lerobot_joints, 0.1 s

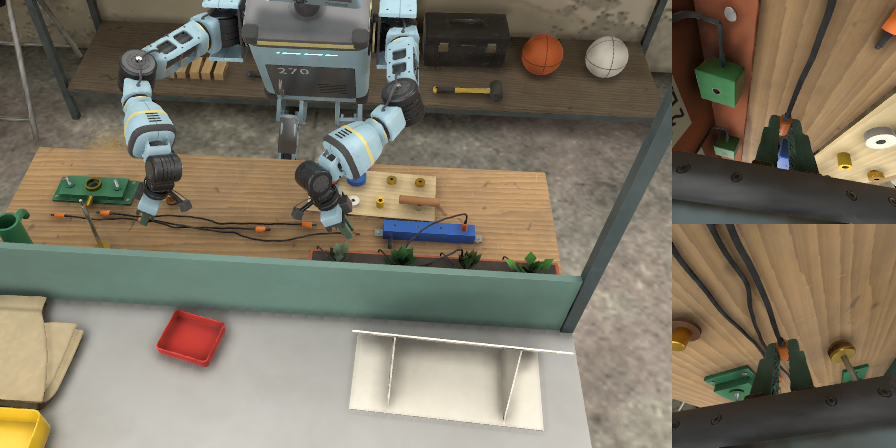R joints 129 35 -113 69 -97 89 -53, 631 -383 53, 1 -42 -91, 100 -6 4, 12. L joints 126 8 -109 59 -92 96 -36, 629 152 47, 1 41 -91, -100 -8 -5, 12. Torso joints 376. Base. Camera 1728 220 1398, -64 -6 -77, -8 100 -1
{"right_j1.pos": 129.3, "right_j2.pos": 35.5, "right_j3.pos": -113.3, "right_j4.pos": 69.1, "right_j5.pos": -97.3, "right_j6.pos": 89.4, "right_j7.pos": -52.9, "right_grip.pos": 11, "left_j1.pos": 125.6, "left_j2.pos": 8.0, "left_j3.pos": -109.2, "left_j4.pos": 58.5, "left_j5.pos": -91.5, "left_j6.pos": 95.9, "left_j7.pos": -36.1, "left_grip.pos": 11, "t1.pos": 375.9, "forward.pos": 0.0, "left.pos": 0.0, "turn_left.pos": 0.0}

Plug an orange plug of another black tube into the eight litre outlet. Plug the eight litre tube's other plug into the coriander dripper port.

{"right_j1.pos": 132.6, "right_j2.pos": 38.8, "right_j3.pos": -109.4, "right_j4.pos": 72.7, "right_j5.pos": -93.1, "right_j6.pos": 91.5, "right_j7.pos": -48.7, "right_grip.pos": 0, "left_j1.pos": 128.8, "left_j2.pos": 13.6, "left_j3.pos": -105.3, "left_j4.pos": 65.7, "left_j5.pos": -89.0, "left_j6.pos": 95.0, "left_j7.pos": -29.5, "left_grip.pos": 0, "t1.pos": 376.0, "forward.pos": 0.0, "left.pos": 0.2, "turn_left.pos": 0.0}
